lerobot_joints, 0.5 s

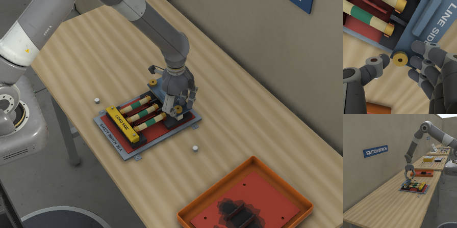R joints -12 46 -14 102 7 40 -57, 607 8 958, 0 0 -100, 83 56 0, 37, tips 0 -31 176, 30 29 178, 0 29 178, -30 29 178. Torso joints 909. Base. Camera 136 -1093 2293, 25 61 -75, 91 -42 -4
{"j1.pos": -12.1, "j2.pos": 45.5, "j3.pos": -14.1, "j4.pos": 102.4, "j5.pos": 7.5, "j6.pos": 39.7, "j7.pos": -57.3, "grip.pos": 24, "thumb_x.pos": 0.0, "thumb_y.pos": -31.0, "thumb_z.pos": 175.6, "index_x.pos": 30.3, "index_y.pos": 28.6, "index_z.pos": 177.9, "middle_x.pos": 0.0, "middle_y.pos": 29.3, "middle_z.pos": 178.0, "ring_x.pos": -30.3, "ring_y.pos": 28.6, "ring_z.pos": 177.7, "t1.pos": 909.3, "forward.pos": 0.0, "left.pos": 0.0, "turn_left.pos": 0.0}

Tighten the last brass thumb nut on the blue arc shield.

{"j1.pos": 0.9, "j2.pos": 44.9, "j3.pos": 1.9, "j4.pos": 102.0, "j5.pos": -12.2, "j6.pos": 38.4, "j7.pos": -109.2, "grip.pos": 25, "thumb_x.pos": 0.0, "thumb_y.pos": -31.3, "thumb_z.pos": 175.5, "index_x.pos": 30.3, "index_y.pos": 28.5, "index_z.pos": 177.8, "middle_x.pos": 0.0, "middle_y.pos": 29.9, "middle_z.pos": 177.9, "ring_x.pos": -30.3, "ring_y.pos": 28.1, "ring_z.pos": 177.6, "t1.pos": 908.5, "forward.pos": 0.0, "left.pos": 0.0, "turn_left.pos": 0.0}
